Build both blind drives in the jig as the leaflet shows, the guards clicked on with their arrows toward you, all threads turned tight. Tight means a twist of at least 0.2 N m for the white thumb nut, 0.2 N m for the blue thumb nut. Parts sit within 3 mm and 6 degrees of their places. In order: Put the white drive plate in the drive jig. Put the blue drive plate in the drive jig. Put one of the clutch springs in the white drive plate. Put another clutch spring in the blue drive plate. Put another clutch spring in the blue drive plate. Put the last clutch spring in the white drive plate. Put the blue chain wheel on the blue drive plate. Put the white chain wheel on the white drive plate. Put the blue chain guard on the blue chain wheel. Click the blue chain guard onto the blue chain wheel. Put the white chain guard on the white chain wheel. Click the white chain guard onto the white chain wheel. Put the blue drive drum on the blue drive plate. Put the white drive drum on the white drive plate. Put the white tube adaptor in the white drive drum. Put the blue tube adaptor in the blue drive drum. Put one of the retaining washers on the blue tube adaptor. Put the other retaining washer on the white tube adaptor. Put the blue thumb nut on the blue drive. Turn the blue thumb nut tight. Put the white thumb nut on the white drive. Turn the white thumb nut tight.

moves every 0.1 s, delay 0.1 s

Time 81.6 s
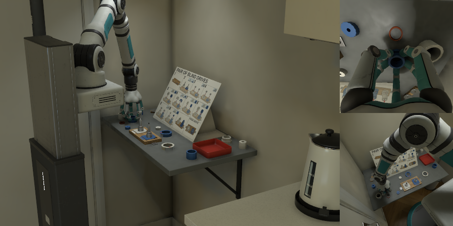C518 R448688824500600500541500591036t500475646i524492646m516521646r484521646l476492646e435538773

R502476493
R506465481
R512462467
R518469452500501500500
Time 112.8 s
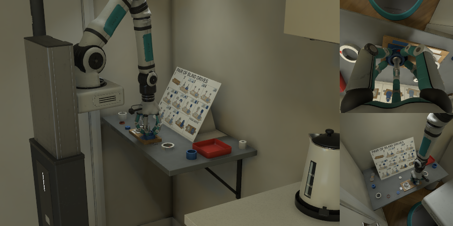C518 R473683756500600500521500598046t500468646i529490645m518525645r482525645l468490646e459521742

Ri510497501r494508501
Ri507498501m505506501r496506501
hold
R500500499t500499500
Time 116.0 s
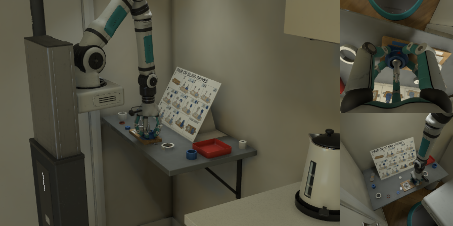C518 R473685756500600500521500598052t500466646i534489646m520528646r480527646l468490647e461522743

R499502499
hold
R500500498
hold
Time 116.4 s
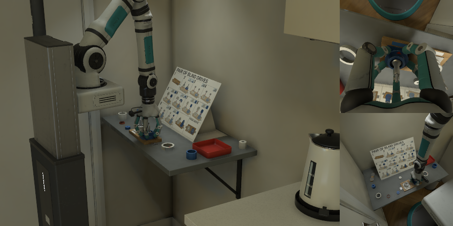C518 R473686756500600500521500598052t500466646i533489646m520528646r480527646l468490647e461523744

hold
Rt500506498i491502497m494492497r505493497l509502497
Rt500502499i497501499m498497499r502498499l503501499
Rt500499500i501500500m500501500r500501500l499500500
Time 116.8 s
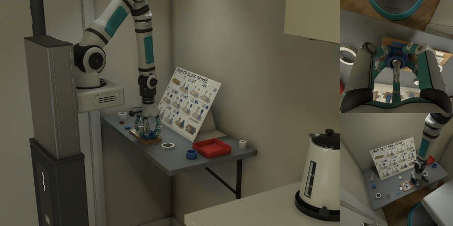C518 R473686756500600500521500598053t500466646i534489646m521528646r480528646l468490647e461523744

hold
Rt500499500i501500500m501500500r499500500l499500500
Rt500499500m501500500r499500500
Rt500497500i503499500m502502500r498502500l497499500
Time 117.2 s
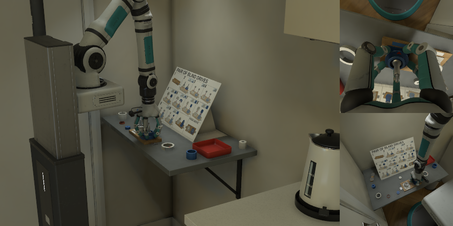C518 R473686756500600500521500598056t500464646i535489646m522530647r479529646l466490647e461523744

Rt500493500i506498500m504506500r496506500l492497500
Rt500493500i506498500m504506500r495506500
Rm503504500r497505500
Ri502499500r498502500
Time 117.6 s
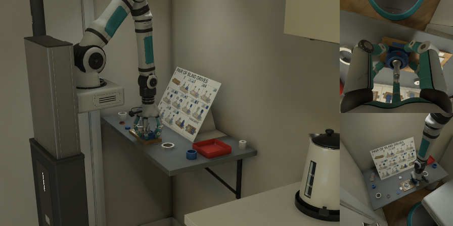C518 R473686756500600500521500598070t500457646i541487646m526535647r475535646l459487647e461523744

Rl499499500
R500498499
R500493499
R500485499
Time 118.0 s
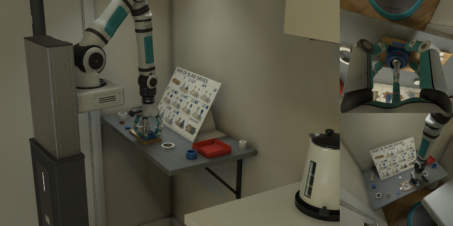C518 R473685756500600500521500598071t500457646i541487646m526535647r474535646l458487647e461522743

R500468499
R502454496
R514456482
R527470467
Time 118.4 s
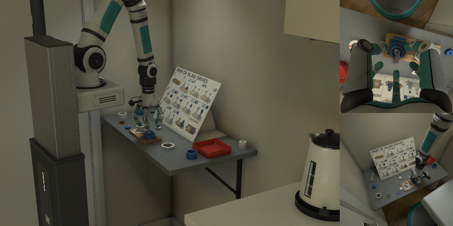C518 R477668751501600501521499598071t500457646i541487646m526535647r474535646l458486647e451510731

R537492458
R540512455499501500500
R536527460499501500500
R528533468
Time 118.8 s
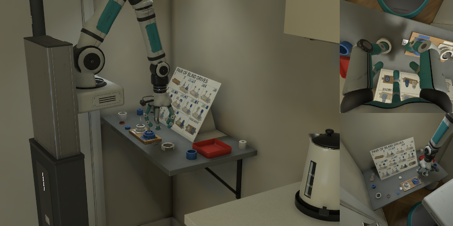C518 R491672736500600501522499598071t500457646i541487646m526535647r474535646l458486647e461513721

R516528480
R506520491
R501511497
R500505499
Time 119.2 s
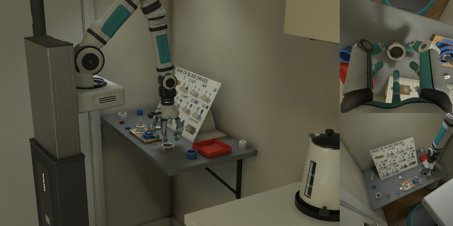C518 R496681731500600500522500598071t500457646i541487646m526535647r474535646l458486647e471520721

hold
R499501499
hold
hold
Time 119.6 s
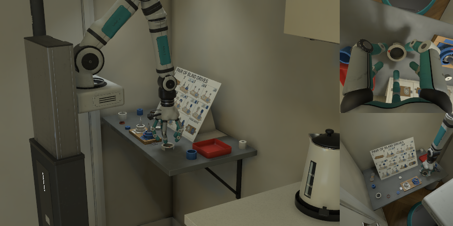C518 R496682731500600500522500598071t500457646i541487646m526535647r474535646l458486647e472520722

hold
R499505499
R499511499
R499515500
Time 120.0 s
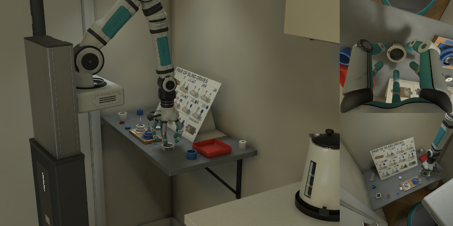C518 R495684731500600500522500598071t500457646i541487646m526535647r474535646l458486647e474522722

R499516500
R499514499
R500509499
R499504499
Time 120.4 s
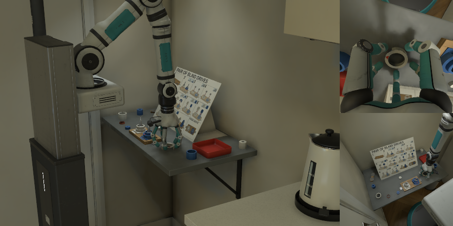C518 R495691731500600500522500598071t500457646i541487646m526535647r474535646l458486647e478527724

hold
hold
R500499499
Rt500501500i499500500m499498500r501499500l502501500
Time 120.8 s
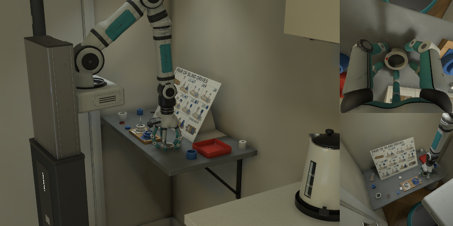C518 R495691731500600500522500598071t500457646i541487646m526535647r474535646l458486647e479528724

Rt500504500i495501500m497496500r503496500l505502500
hold
Rt500504500m497496500l505502500
Rt500504500i496502500m497496500r503497500l505502500
